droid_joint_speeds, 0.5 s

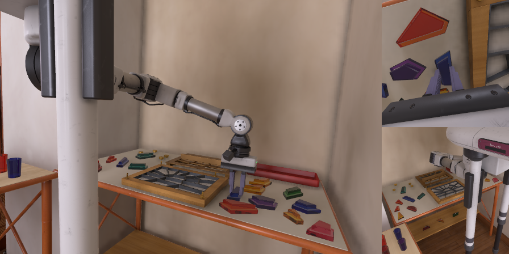R joints -6 91 107 102 93 73 92, 603 -340 24, 0 0 -100, 13 99 0, 22. Torso joints 637. Base. Camera -113 -375 297, 96 28 -10, 29 -96 6

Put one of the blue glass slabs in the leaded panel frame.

[-0.07, 0.12, -0.12, 0.09, -0.13, 0.09, -0.11, 1.00, 0.000, 0.000, 0.000, 0.000]
